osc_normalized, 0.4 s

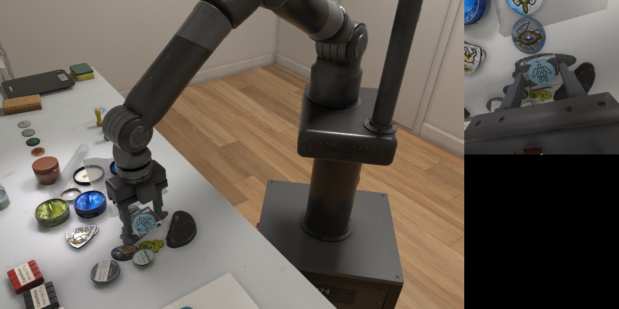R 444 583 782, 0 -1 -100, -62 -78 1, 61. Camera 141 1167 1381, 16 -81 -56, -98 -19 0

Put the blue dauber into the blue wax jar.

[0.001, 0.000, 0.039, 0.000, 0.000, 0.000, -0.28]
